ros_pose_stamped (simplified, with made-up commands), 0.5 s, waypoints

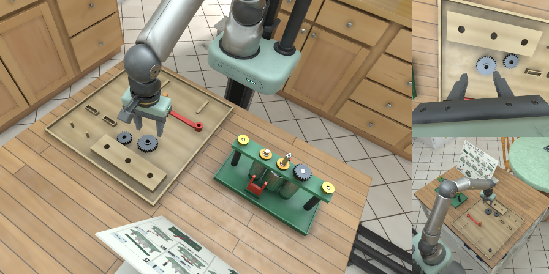R 591 7 110, 0 0 -100, 27 -96 0, 50. Base. Camera 924 331 718, -54 -25 -81, -54 84 10
pose: {position: {x: 0.5906, y: 0.0068, z: 0.1098}, orientation: {x: -0.990, y: -0.138, z: 0.001, w: 0.000}}
gripper: {position: 0.0501}
base: {forward: 0.0000, left: 0.0000, turn_left: 0.000}

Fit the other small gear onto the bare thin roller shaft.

pose: {position: {x: 0.6122, y: -0.0805, z: 0.0530}, orientation: {x: -0.994, y: -0.110, z: 0.000, w: -0.002}}
